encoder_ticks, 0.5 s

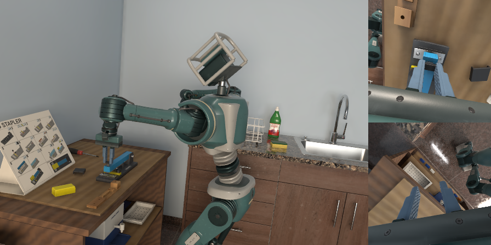R joints 126 72 -121 125 -79 86 -25, 356 -300 180, 1 1 -100, -97 26 0, 37. L joints 106 54 -115 108 -85 74 -23, 440 250 106, 1 -1 -100, 97 26 1, 19. Torso joints 388. Base. Camera -475 1333 577, 44 -88 -19, -88 -46 9
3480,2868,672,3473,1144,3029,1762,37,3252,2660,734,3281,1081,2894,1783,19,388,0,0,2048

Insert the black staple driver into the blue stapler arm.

3479,2868,671,3473,1143,3028,1762,37,3250,2656,721,3281,1074,2880,1786,0,389,0,0,2048
